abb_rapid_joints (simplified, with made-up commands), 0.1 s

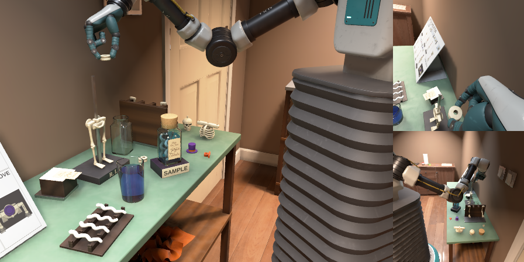R joints 44 34 89 52 -93 15, 586 -357 308, -1 40 -92, 100 0 -1, 11, tips 16 29 124, 15 65 125, 7 44 64, -10 42 57, -22 42 52. Torso joints 359. Base. Camera 767 552 427, -42 -84 -34, -90 44 2
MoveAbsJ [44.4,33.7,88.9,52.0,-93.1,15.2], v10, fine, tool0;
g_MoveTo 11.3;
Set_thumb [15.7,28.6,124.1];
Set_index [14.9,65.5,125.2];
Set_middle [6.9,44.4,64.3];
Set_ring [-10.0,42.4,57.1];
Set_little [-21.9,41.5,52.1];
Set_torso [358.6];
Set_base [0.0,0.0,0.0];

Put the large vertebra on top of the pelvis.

MoveAbsJ [46.5,28.0,86.1,44.7,-91.4,16.8], v300, fine, tool0;
g_MoveTo 0.0;
Set_thumb [15.8,36.9,122.1];
Set_index [15.8,57.2,123.3];
Set_middle [6.9,45.1,63.6];
Set_ring [-10.2,42.6,56.5];
Set_little [-21.6,41.7,51.5];
Set_base [0.1,0.0,0.0];
